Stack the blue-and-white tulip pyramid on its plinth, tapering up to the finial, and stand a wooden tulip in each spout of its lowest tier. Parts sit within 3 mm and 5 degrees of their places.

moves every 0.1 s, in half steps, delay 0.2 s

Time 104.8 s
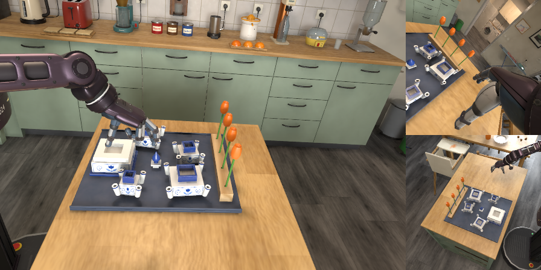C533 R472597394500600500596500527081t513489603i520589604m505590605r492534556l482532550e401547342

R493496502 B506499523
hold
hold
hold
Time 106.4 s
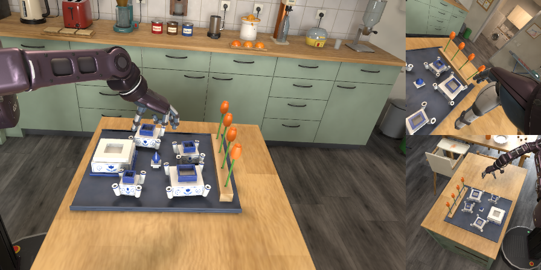C533 R479598412495599511594502534081t513489603i520589604m505590605r492534556l482532550e416547349

R484488514561532531500e480526474
R488482515571538534500e477532470
R496472516577542539500e479534471
R506466513586546544500e480540472
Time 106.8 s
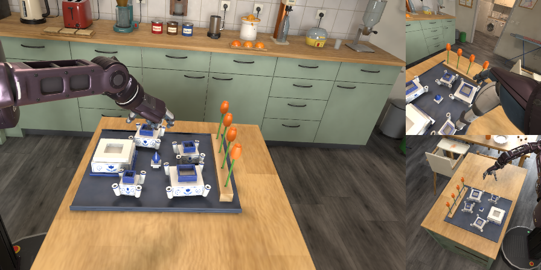C533 R476596415482586548598511517081t513489603i520589604m505590605r492534556l482532550e412551345

R517458506593550549500e482546472
R529456496599554555500e486552474
R540458483604558561500e488558474
R554466468608560567500e491562478
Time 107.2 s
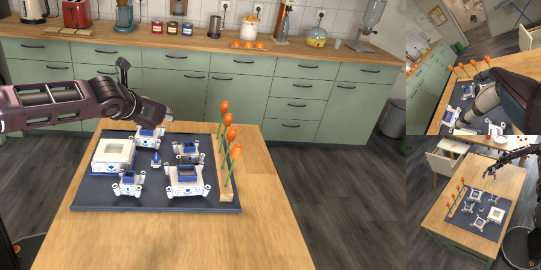C533 R478588418486537592593537499081t513489603i520589604m505590605r492534556l482532550e408558339

R562484457606560570500e499562485
R572506447607560579500
R574534444607560586500
R570562449603558592500
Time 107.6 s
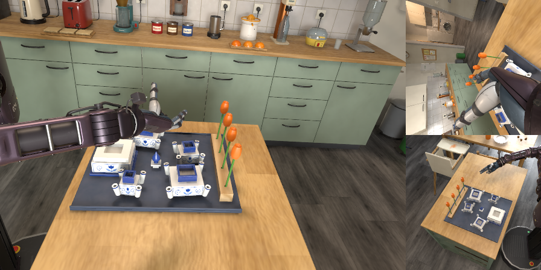C533 R490580411525469592566575508081t513489603i520589604m505590605r492534556l482532550e406569335

R559592462597554597500
R544616478589550600500
R527632497580546601500
R512634515570542600500
